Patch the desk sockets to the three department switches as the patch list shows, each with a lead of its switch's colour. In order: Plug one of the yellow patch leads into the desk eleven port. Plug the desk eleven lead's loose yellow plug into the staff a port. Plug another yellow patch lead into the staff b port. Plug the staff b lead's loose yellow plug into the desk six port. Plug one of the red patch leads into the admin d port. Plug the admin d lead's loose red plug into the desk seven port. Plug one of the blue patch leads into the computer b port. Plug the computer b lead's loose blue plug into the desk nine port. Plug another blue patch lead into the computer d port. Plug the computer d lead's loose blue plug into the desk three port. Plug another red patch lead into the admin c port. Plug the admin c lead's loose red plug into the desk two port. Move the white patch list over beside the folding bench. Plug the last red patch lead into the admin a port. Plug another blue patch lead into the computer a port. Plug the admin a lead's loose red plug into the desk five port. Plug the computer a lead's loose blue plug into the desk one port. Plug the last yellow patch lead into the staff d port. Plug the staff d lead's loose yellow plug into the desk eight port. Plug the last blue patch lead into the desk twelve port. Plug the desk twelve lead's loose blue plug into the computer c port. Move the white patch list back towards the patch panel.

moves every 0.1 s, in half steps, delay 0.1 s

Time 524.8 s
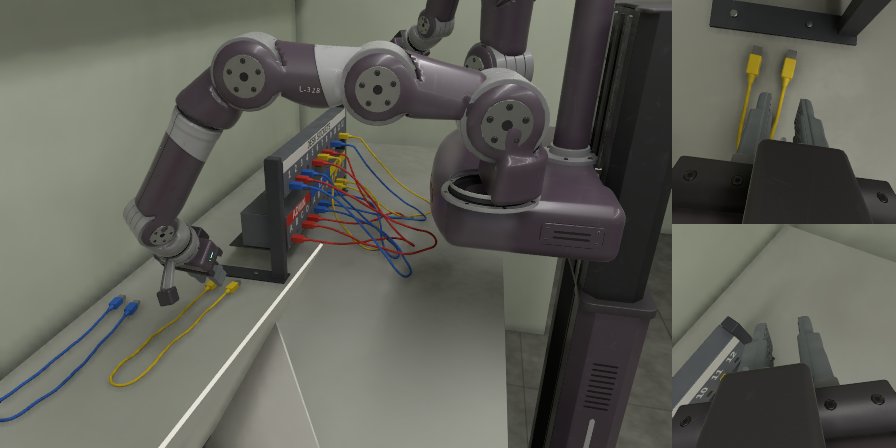C525 R532559613460554574588500547028e570471534 L446632471520577561595500468025e475532430

R507496504
hold
hold
hold
hold
hold
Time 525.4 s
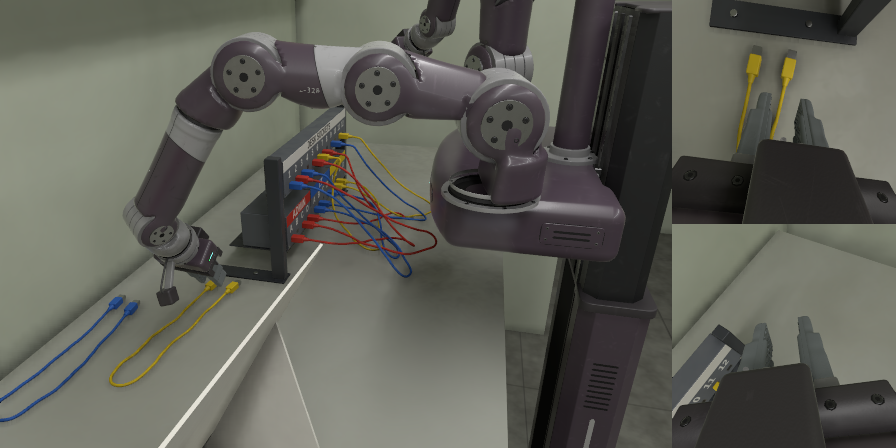C525 R534559616462553576589500545028e571471535 L445632470521577561595500468025e475532430

R501500498
hold
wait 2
Re495490513 L504500505
L508504511503502499500
R503498499 L511510522504504500500
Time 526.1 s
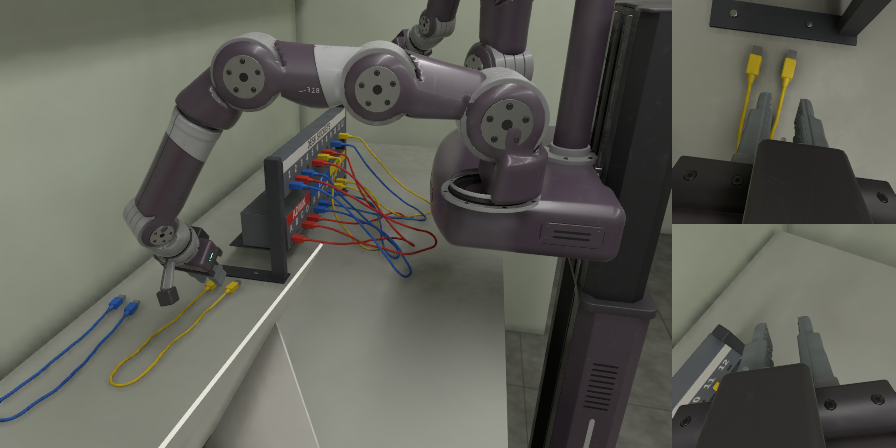C525 R534559615462553576589500545028e570471536 L446632471521577561595500468025e475532431

L515518528505506498500
L516520533505506498500
L516524533507506499500
L514526525505504498500
L509526514503502499500
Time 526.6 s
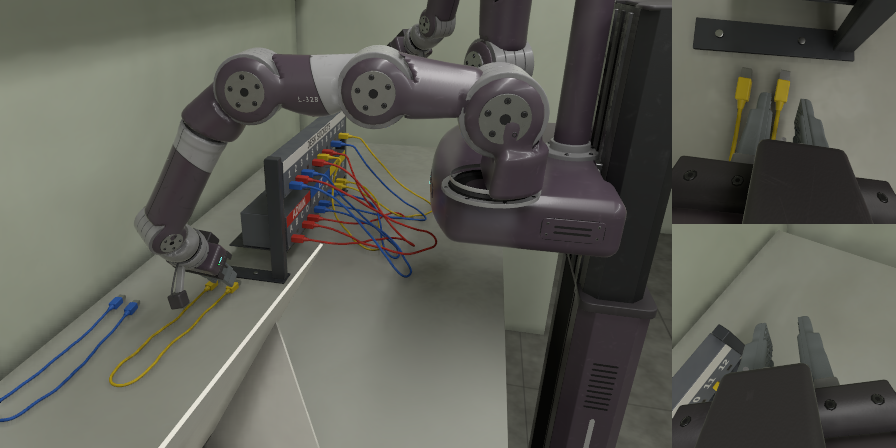C525 R534559615462553576589500545028e570470536 L449637479525573563593500463025e475538435

L505522507
L503518504
L503512499
L501506498
hold
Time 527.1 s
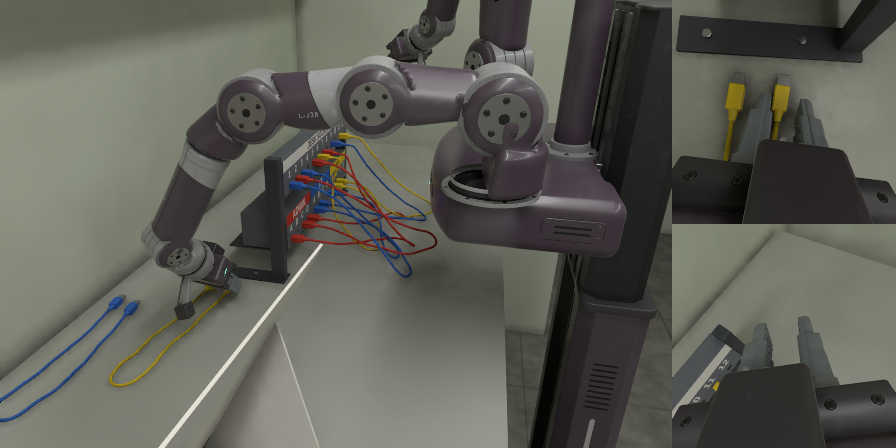C525 R534559615462553576589500545028e570470536 L451643481526572564593500462025e475544436

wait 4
L501498498
hold
L502500496
hold
L501498498
hold
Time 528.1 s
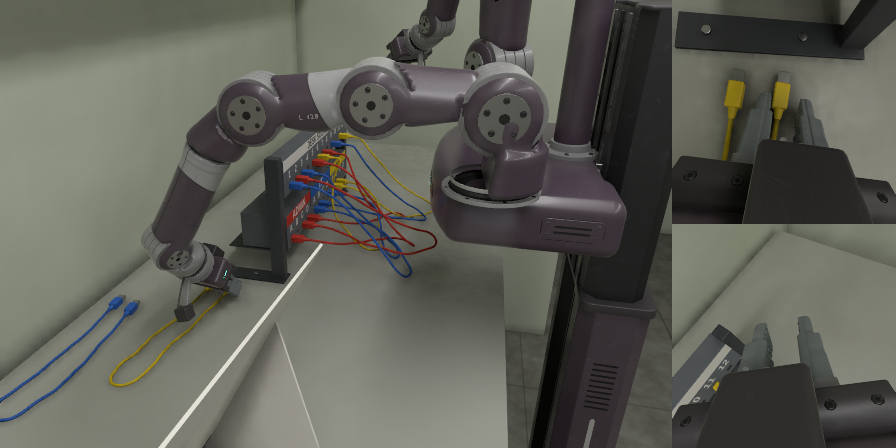C525 R534559615462553576589500545028e570470536 L450644481526572564593500462025e475545436

L501500503
L502502505
L502502505
L502502505
hold
hold
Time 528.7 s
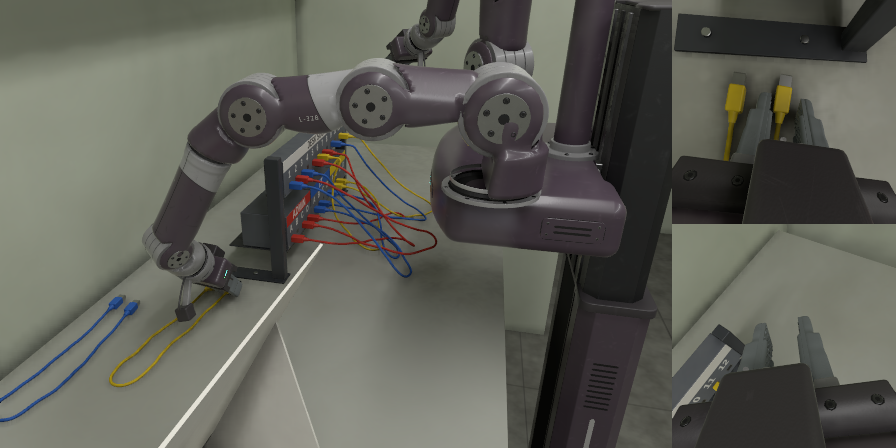C525 R534559615462553576589500545028e570470536 L450645482526572564593500462025e475546437

hold
L502500505
L501500507502500501475
hold
hold
L502500501500500500500
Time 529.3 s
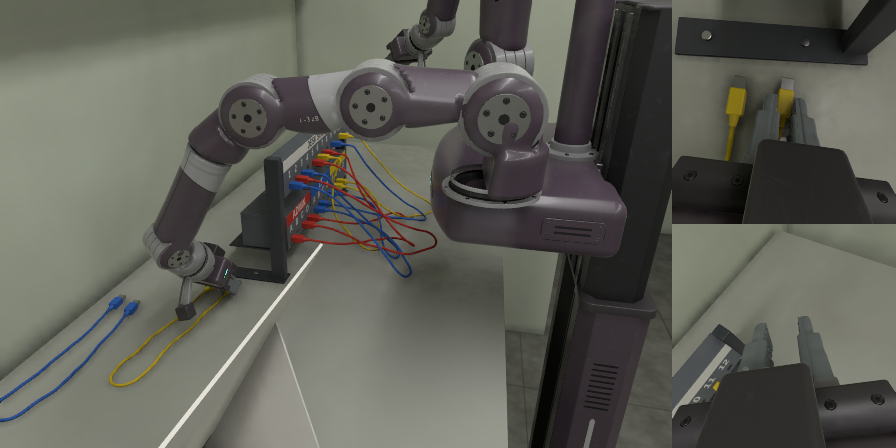C525 R534559615462553576589500545028e570470536 L450645483526572564593500462014e475546437

hold
L503492499
L503480499
L503460499
L503446499
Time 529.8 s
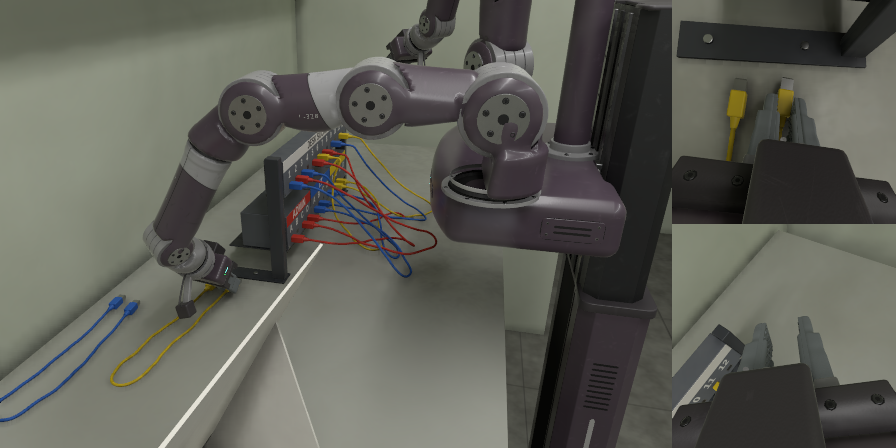C525 R534559615462553576589500545028e570470536 L450643483526572564593500462014e475544438

L503438499
L503440499
L503454499
L503472499
L501486498
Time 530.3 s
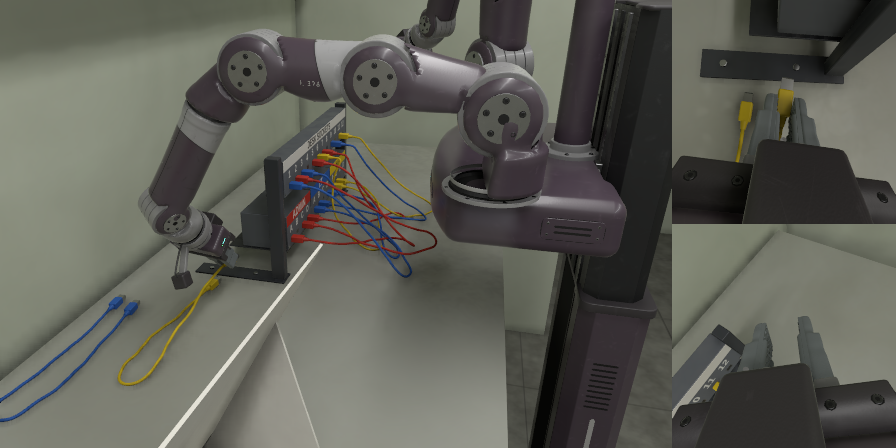C525 R534559615462553576589500545028e570470536 L451629483526572564593500462014e476531438

hold
hold
hold
L512498495500498500500
L525496486500494500500
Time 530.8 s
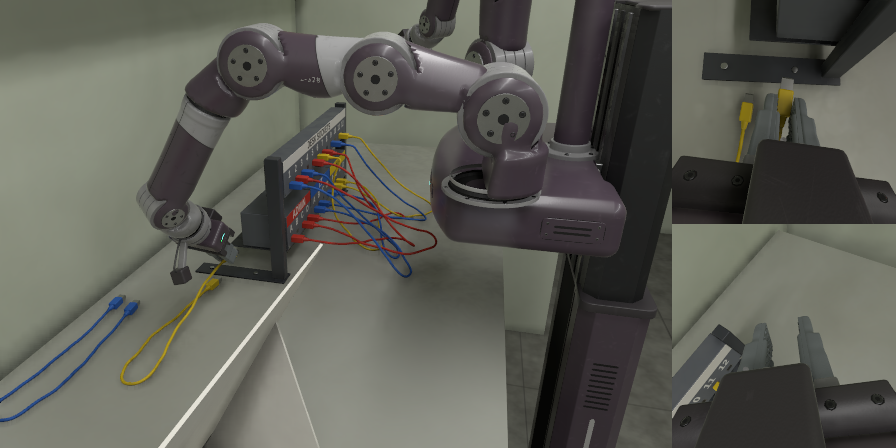C525 R534559615462553576589500545028e570470536 L451627483526572564593500462014e476530437

L544494471497490501500
L564492459496488500500
L580492451496484500500
L587492446496482498500
L590492443496482498500
